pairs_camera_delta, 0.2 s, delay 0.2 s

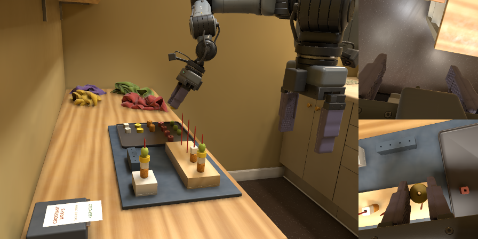R -19 -57 1079, -52 84 12, -27 -30 92, 28. L 218 26 547, -4 95 30, -27 -30 92, 94. Base. Camera 471, 4 -95 -30

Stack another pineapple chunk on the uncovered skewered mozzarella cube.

R: position x=+53 y=+19 z=-58 rotation rx=+0.1 ry=+0.0 rz=+0.0 grip=-1 | L: position x=+0 y=+0 z=+0 | base forward=+0 left=+0 turn_left=+0.0
